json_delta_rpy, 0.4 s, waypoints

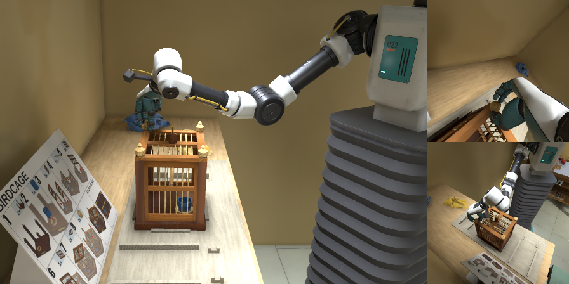R 531 -479 243, 1 0 -100, -3 -100 0, 28, tips 14 25 124, 24 68 125, 6 68 125, -10 43 56, -22 42 51. Base. Camera 1028 574 621, -54 -77 -34, -83 56 5

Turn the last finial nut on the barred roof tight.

{"arm": {"position": {"x": 0.1, "y": 0.6, "z": 0.7}, "rotation": {"roll": 0.0, "pitch": 0.2, "yaw": 52.2}, "thumb": {"thumb_x": 0.0, "thumb_y": 0.1, "thumb_z": -0.1}, "index": {"index_x": 0.0, "index_y": 0.3, "index_z": 0.0}, "middle": {"middle_x": 0.0, "middle_y": 0.2, "middle_z": 0.0}, "ring": {"ring_x": 0.1, "ring_y": -2.6, "ring_z": 7.5}, "little": {"little_x": 0.4, "little_y": -2.1, "little_z": 6.1}}, "base": {"forward": 0.4, "left": -0.2, "turn_left": 0.0}}
